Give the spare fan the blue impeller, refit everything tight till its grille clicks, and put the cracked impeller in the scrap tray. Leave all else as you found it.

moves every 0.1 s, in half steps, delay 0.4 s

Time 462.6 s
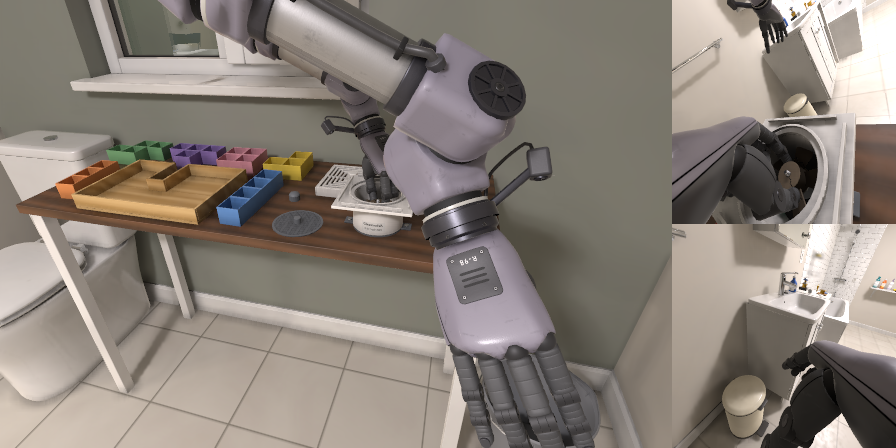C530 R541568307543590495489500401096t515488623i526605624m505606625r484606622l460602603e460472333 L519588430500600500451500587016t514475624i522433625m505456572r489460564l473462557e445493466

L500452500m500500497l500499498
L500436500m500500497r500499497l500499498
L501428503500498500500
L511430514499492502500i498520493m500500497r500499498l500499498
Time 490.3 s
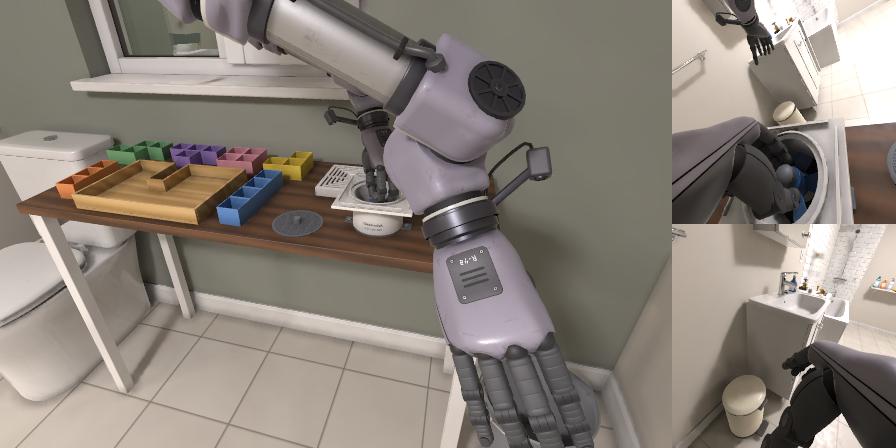C530 R541568307543590495489500401096t515488623i526605624m505606625r484606622l460602603e460472332 L517585429498600500448499585032t515476625i523430625m505430626r489460566l473462559e440493466

L501500498502430496500
L500500496502430496500
L502498496503428499500
L504500497503414499500
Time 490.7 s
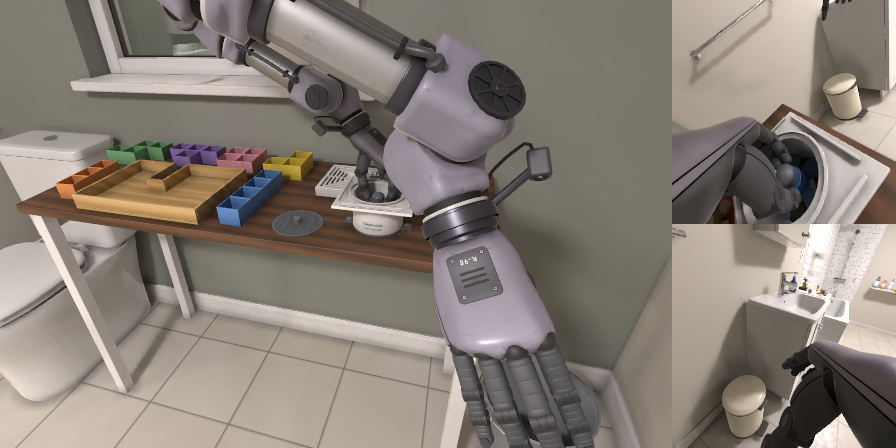C530 R541568307543590495489500401096t515488623i526605624m505606625r484606622l460602603e460472333 L518585429498600499409499541032t515476625i523430625m505430626r489460566l473462559e429494456

L503500499503400499500
L503500499501392498500
L504498502501384498500
L502498501502380501500
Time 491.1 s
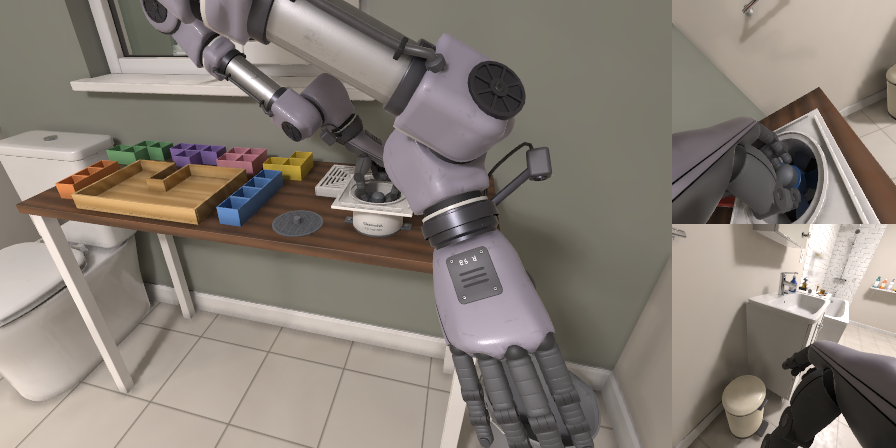C530 R541568307543590495489500401096t515488623i526605624m505606625r484606622l460602603e460472333 L518585429499600500401499489032t515476625i523430625m505430626r489460566l473462559e427496446

L500498500504380502500
L502500501504382502500
L500500500501384503500
L499498502501382503500
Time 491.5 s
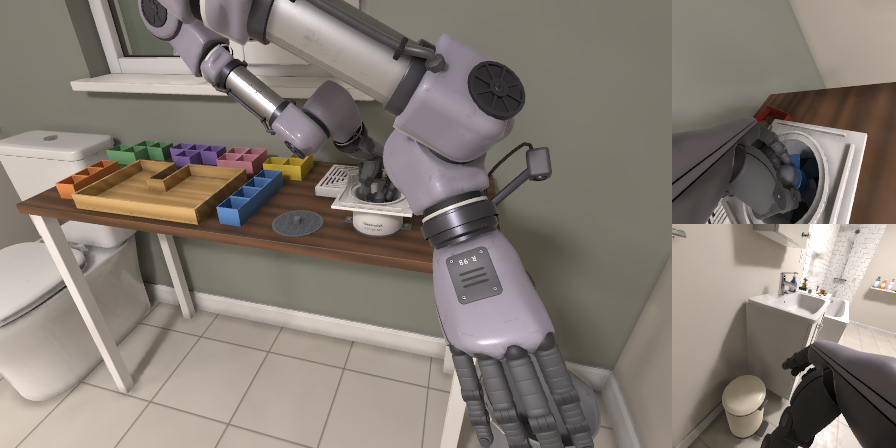C530 R541568307543590495489500401096t515488623i526605624m505606625r484606622l460602603e460472333 L518585429501600498438499422031t515476625i523430625m505430625r489460566l473462559e436498433

L499498502500388504500
L499498502500424504500
L500498500500468504500
hold
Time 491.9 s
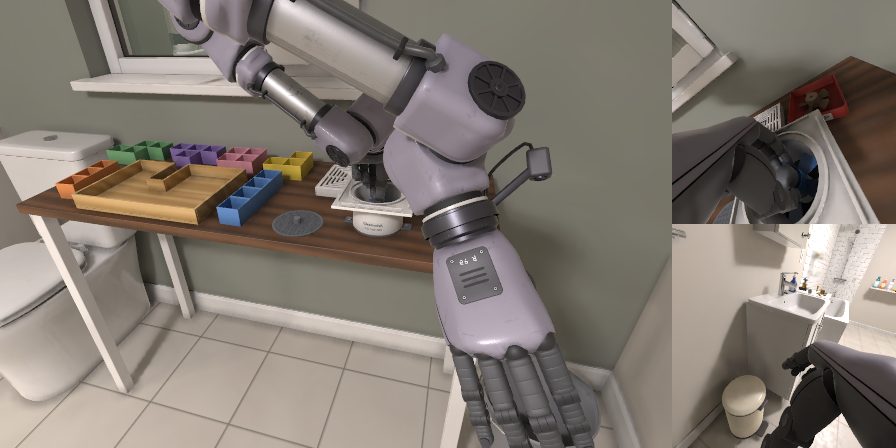C530 R541568307543590495489500401096t515488623i526605624m505606625r484606622l460602603e460472333 L518585429501600499518499402032t515476625i523430625m505430626r489460566l473462559e456498424

hold
L502500501500502500500t500498500i500501500m500502500
L500500500500504500500t500494500i500505500m500505500
L498500499500504500500m500506500
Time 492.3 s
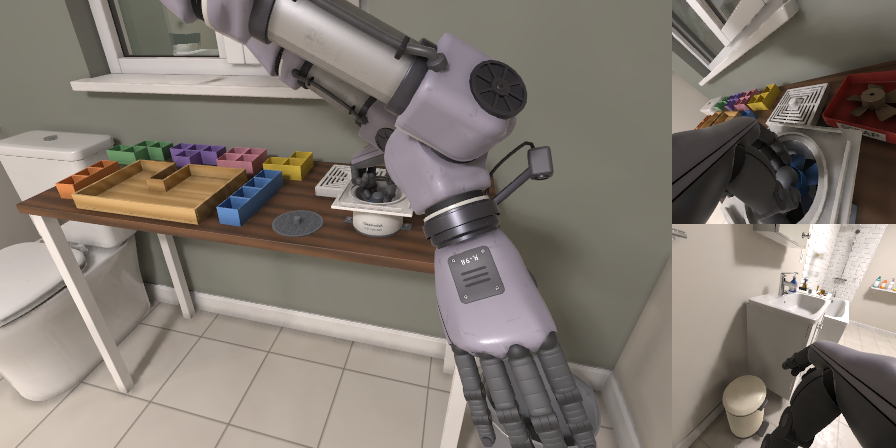C530 R541568307543590495489500401096t515488623i526605624m505606625r484606622l460602603e460472333 L518585430500600500558500419032t515476625i523430625m505430626r489460566l473462559e464497424

L500500500500504500500t500495500i500505500m500506500
L499500502500506500500t500500499i500505500m500506500
Li500505500m500501499
L500502500500504500500i500505500m500500499
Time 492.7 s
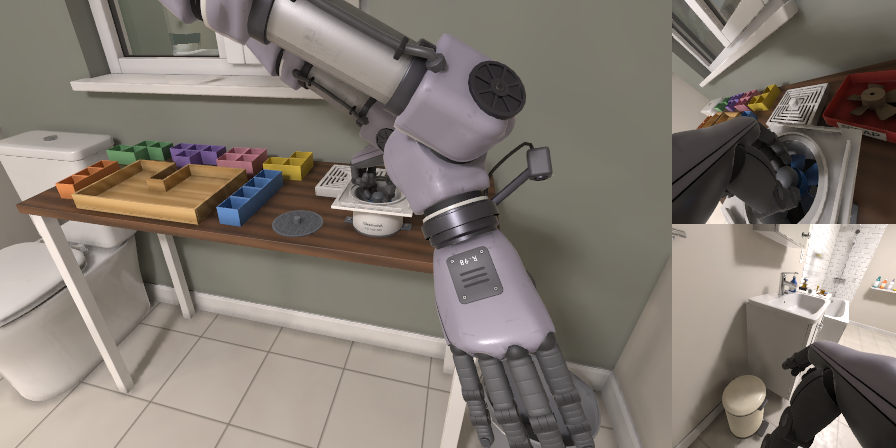C530 R541568307543590495489500401096t515488623i526605624m505606625r484606622l460602603e460472333 L518585430500600500557500418025t515473625i522433625m505433626r489460566l473462559e464497424

L501500498500506500500t500495499i500501499m500503499
L501500498500508500500t501488497i500504498m500507498r500499498l500500498
L500500500500510500500t501484496i500506497m500509497r500500497
L500500500500522500500i499507498r500500497l500500497
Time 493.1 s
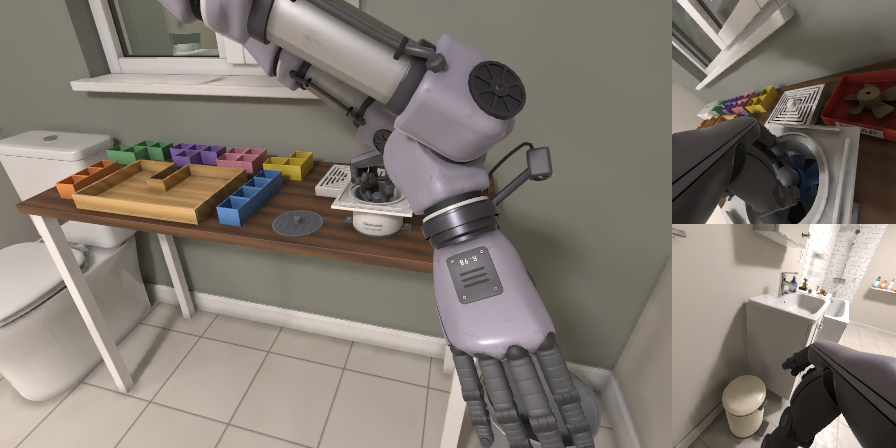C530 R541568307543590495489500401096t515488623i526605624m505606625r484606622l460602603e460472333 L518585430500600500554500416022t515474624i522438626m505437625r489460566l473462559e463497424

L500500500500540500500r500500497
L501500498500570500500r500500497l500500498
L499500497500598500500t501484496i499507498m500509497r500500497l500500498
L499500497498612499500t501483495i499508497m500510496r500500497l500500498
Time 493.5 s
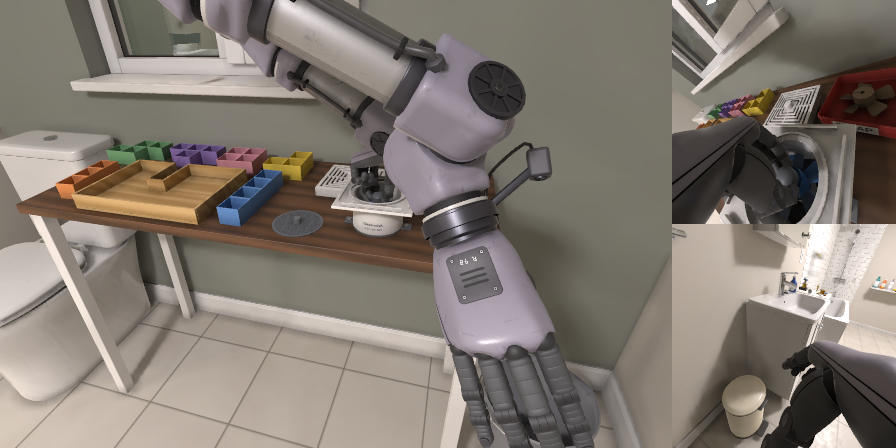C530 R541568307543590495489500401096t515488623i526605624m505606625r484606622l460602603e460472333 L518585430500600500548500412019t515472624i522438625m505438625r489460564l473462557e461497424

L498500499498616499500t501481494i499510497m500511495r500499497l500499498
L498500499499616497500r500499497l500499498
L498500499499614497500l500499498
L498500499498614499500r500499499l500499498
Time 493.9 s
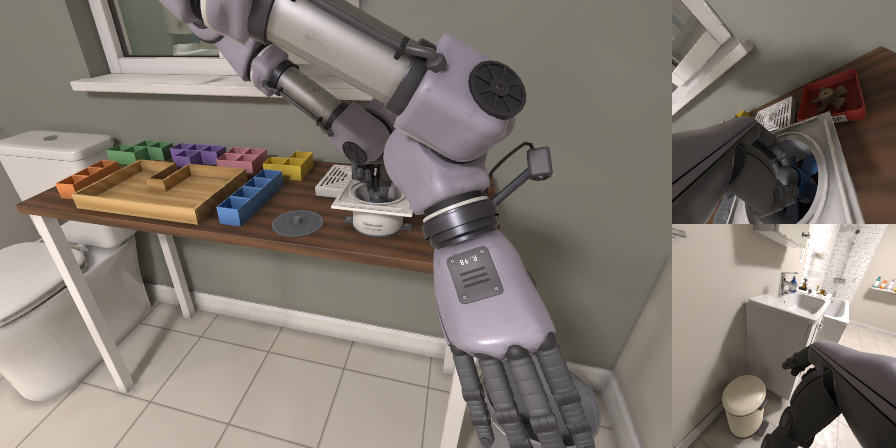C530 R541568307543590495489500401096t515488623i526605624m505606625r484606622l460602603e460472333 L518585429499600500495500400018t515471624i522438625m505438626r489460560l473462555e446499427

L497500501498614499500
L496500500499598497500
L497500501498586499500r500499499l500499499
L497500501498578499500
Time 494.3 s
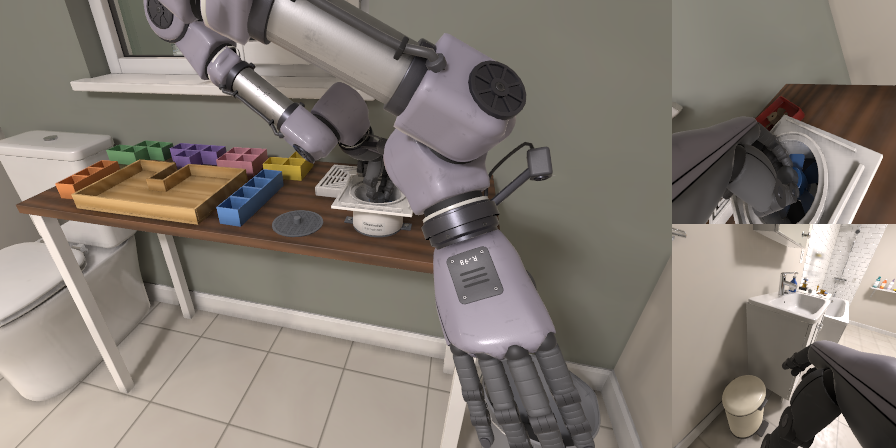C530 R541568307543590495489500401096t515488623i526605624m505606625r484606622l460602603e460472333 L518585429499600500422499437018t515471624i522438625m505438625r488459557l473461552e431497439

L496500503498574499500
L498500504497570501500
L498502504499568502500
L498502504499574502500
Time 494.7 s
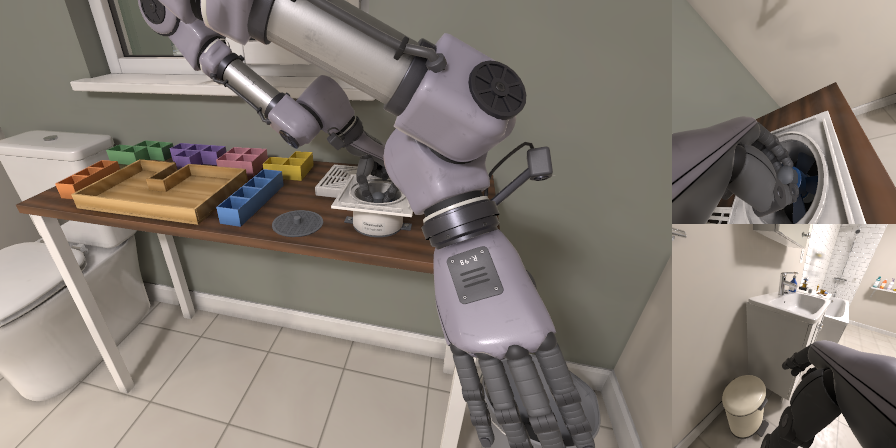C530 R541568307543590495489500401096t515488623i526605624m505606625r484606622l460602603e460472333 L518585429499600501400499500018t515471624i522438625m505438625r488457556l472460551e427495450

L498502504499580502500
L498502504499586502500
L498500504499598502500
L498500504498610504500
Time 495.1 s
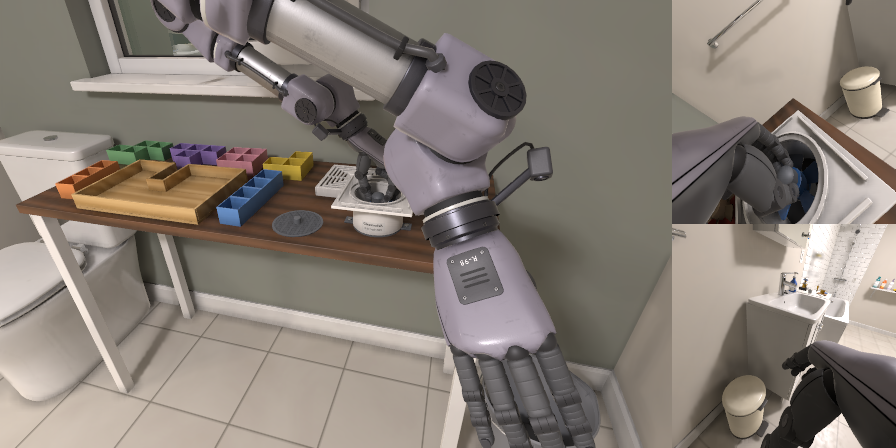C530 R541568306543590495489500401096t515488623i526605624m505606625r484606622l460602603e460472333 L518585429500600501413500550018t515471624i522438625m505438625r488457556l472460550e432494460

L498500504498614504500
L501500503498618504500
L501500503498614504500
L501500503499616502500
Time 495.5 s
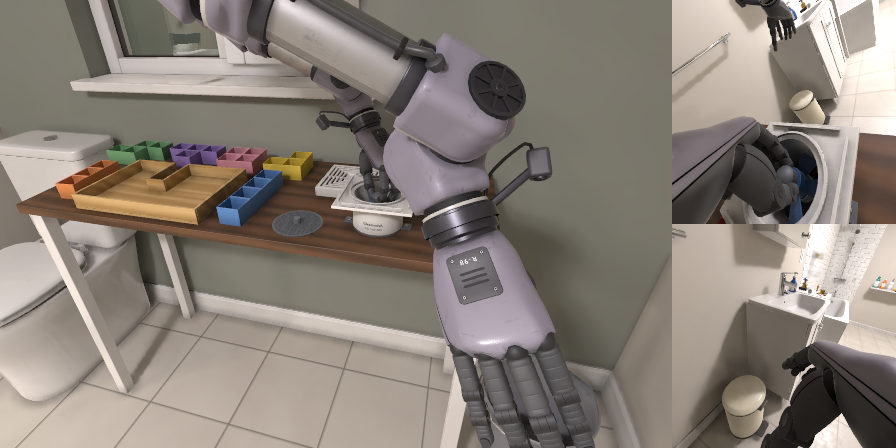C530 R541568307543590495489500401096t515488623i526605624m505606625r484606622l460602603e460472333 L518585429501600501461499592018t515471624i522438625m505438625r488457556l472460550e447492468

L501500503501616503500
L502500501501616503500t500482494m500511496
L502500501501616503500
L502500501501610503500
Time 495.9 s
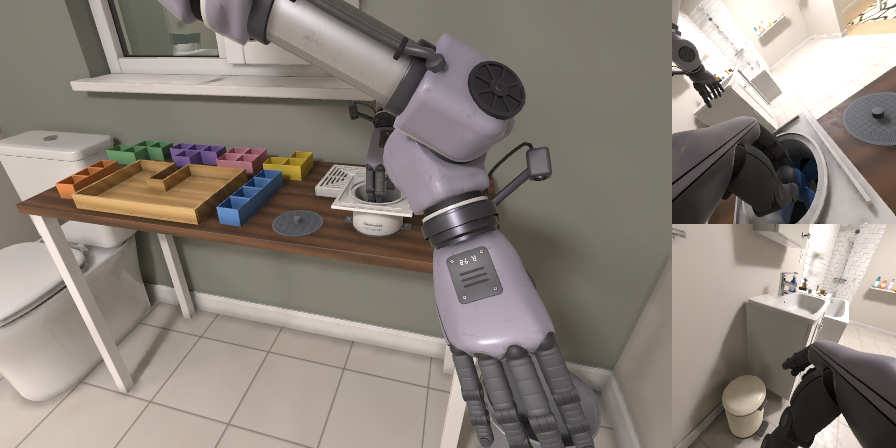C530 R541568307543590495489500401096t515488623i526605624m505606625r484606622l460602603e460472333 L517585429501600500542500591018t515471624i522438625m505438625r488457556l472460550e465494458

L503500499504570502500
L501500498504526502500
hold
hold
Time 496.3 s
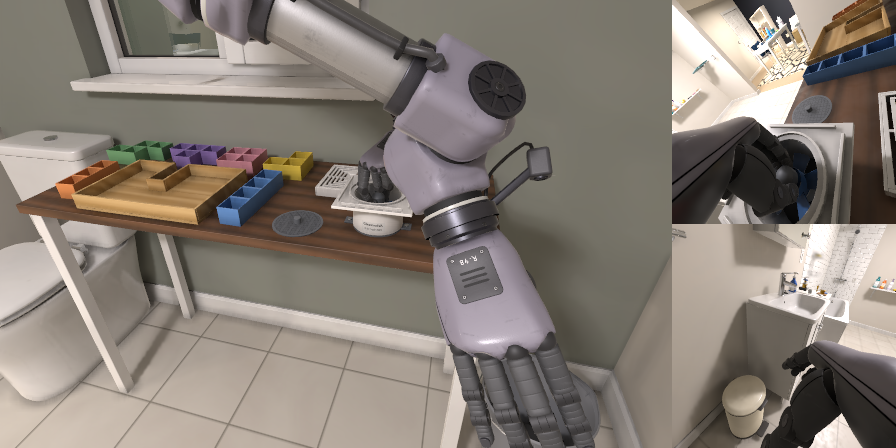C530 R541568307543590495489500401096t515488623i526605624m505606625r484606622l460602603e460472333 L518585430501600499595500530018t514471624i522439625m505438625r488457556l472460550e476494439

L501500498500498500500t500486496i500507498m500508497
L500500500500496500500t500495499i500502499m500503499
L500500500500496500500t500501500i500499500m500499500
L501500498500494500500
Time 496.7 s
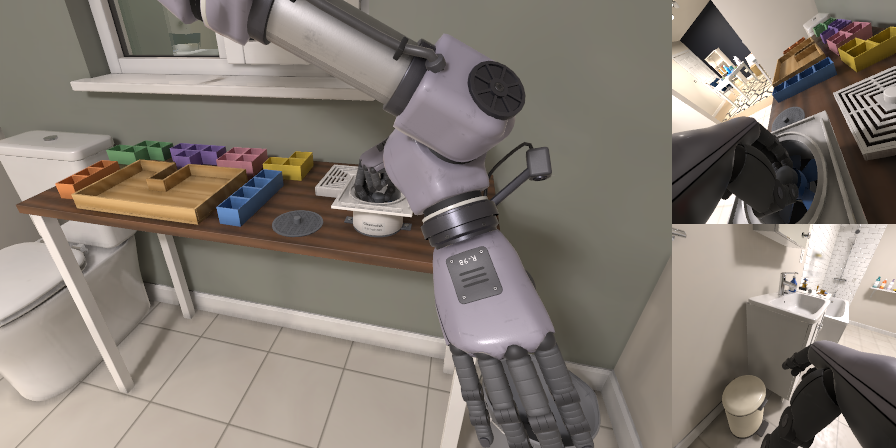C530 R541568307543590495489500401096t515488623i526605624m505606625r484606622l460602603e460472333 L518585430500600500600500510018t514471624i522439625m505438625r488457556l472460550e477494436

L500500500500486500500i500499500
L500500500500470500500t500501500i500499500m500499500
L500500500501436498500t500503500i500497500m500497500
L500500500500404500500t500505500i501493500m500493499r500501503l500501503
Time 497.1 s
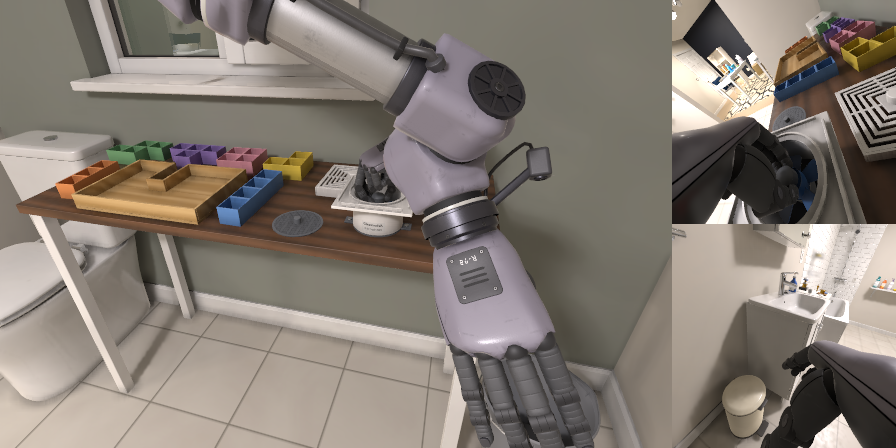C530 R541568307543590495489500401096t515488623i526605624m505606625r484606622l460602603e460472333 L518585430500600500599500512021t514473624i522437625m505437626r488457556l472460550e477494437

L497500501500386500500t500503500i501493499r500501505l501502505
L498500499498384499500t501500500i500496500m500497500r500501505l501502506
L496500498498380499500i500499500r500501506l500501505
L498500499498380499500r500501505l500501504
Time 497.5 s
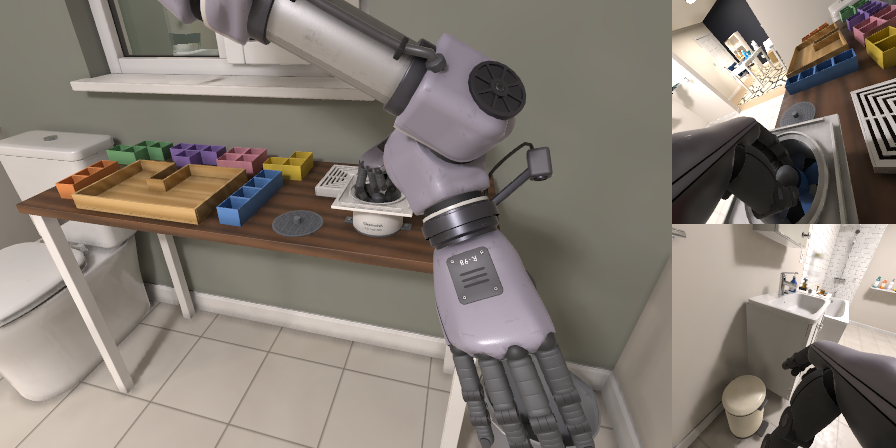C530 R541568306543590495489500401096t515488623i526605624m505606625r484606622l460602603e460472333 L518585429500600500594500535024t514474624i522435625m505435626r488457556l472460550e476494441

L499500497498382499500i500501500r500501504
L499500497498380499500
L499500497497388496500
L501500498500396496500
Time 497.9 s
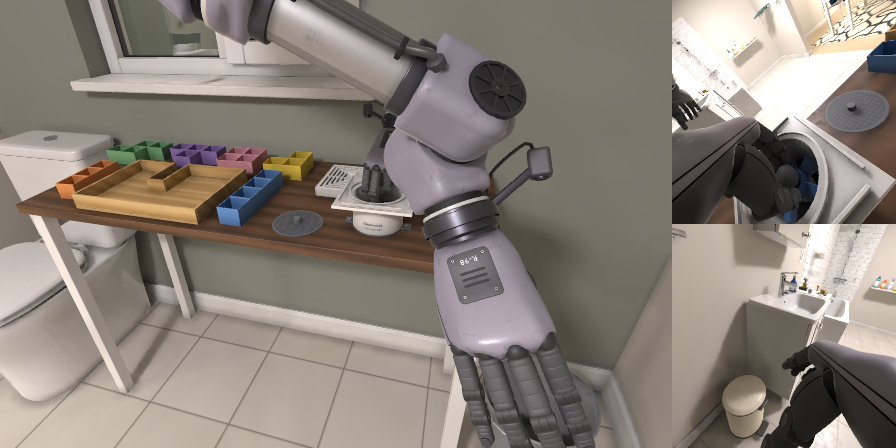C530 R541568307543590495489500401096t515488623i526605624m505606625r484606622l460602603e460472333 L517585430499600501527499596032t515476624i523429625m505430625r489459563l473462558e459493464

L501500498500406496500
L501500498499418497500
L501498498501424498500
L501500498504428497500
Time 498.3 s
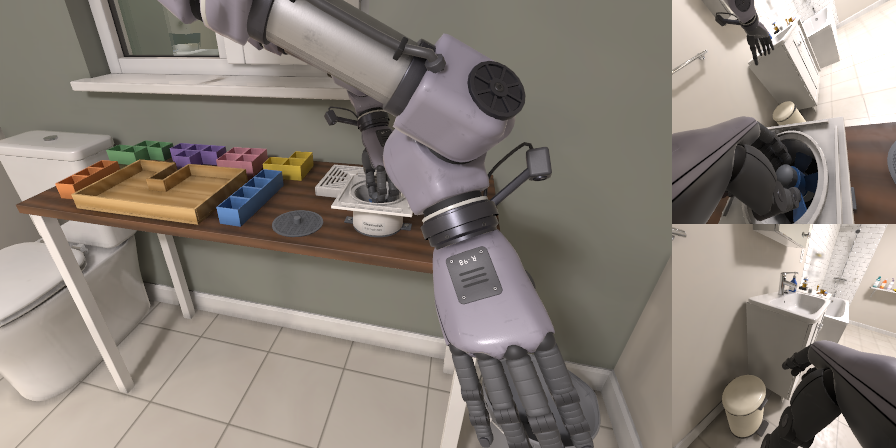C530 R541568307543590495489500401096t515488623i526605624m505606625r484606622l460602603e460472333 L518585429498600500456499590031t515476624i523430625m505430625r489460566l473463559e444493468

L499500497504430497500
L502500496501432498500
L502500496501428498500
L501500498503414499500
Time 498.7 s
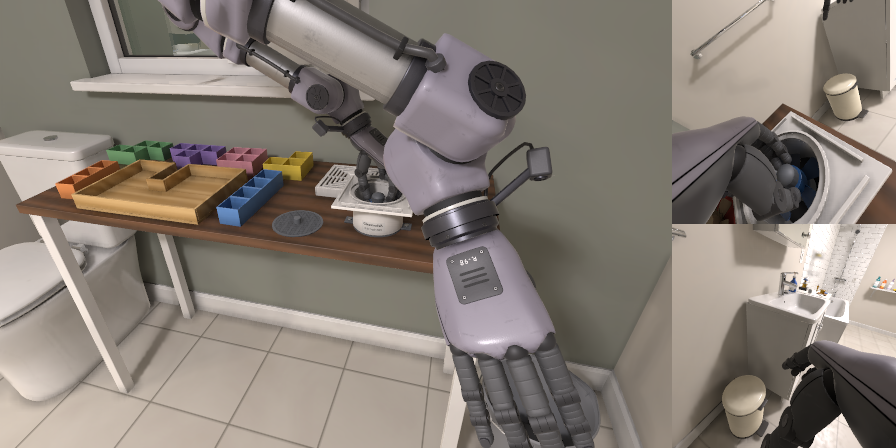C530 R541568307543590495489500401096t515488623i526605624m505606625r484606622l460602603e460472333 L518585429498600499408499540031t515476624i523430625m505430625r489460566l473463559e429494456

L502500501503402499500
L504500500501392498500
L503500499501386498500
L502500501502380501500
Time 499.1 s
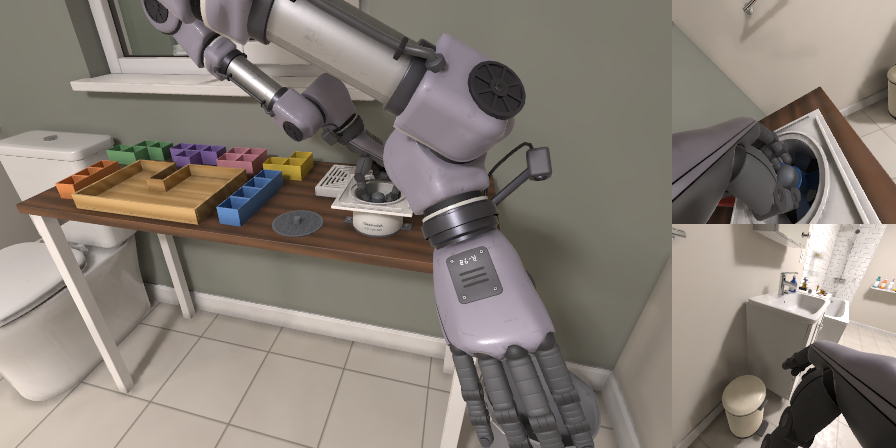C530 R541568307543590495489500401096t515488623i526605624m505606625r484606622l460602603e460472333 L518585429499600499401499489031t515476624i523430625m505430625r489460566l473463559e427496446

L502500501502380501500
L501500503501382503500
L497500501501380503500
L499498502501384503500
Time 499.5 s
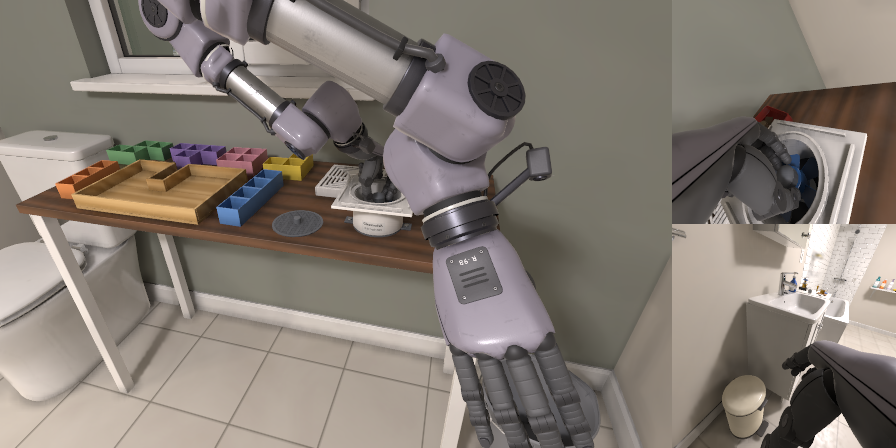C530 R541568307543590495489500401096t515488623i526605624m505606625r484606622l460602603e460472333 L518585429501600499438499422031t515476624i523430625m505430625r489460566l473463559e437498432

L499500502500390504500
L499498502500424504500
L497498501500468504500
hold
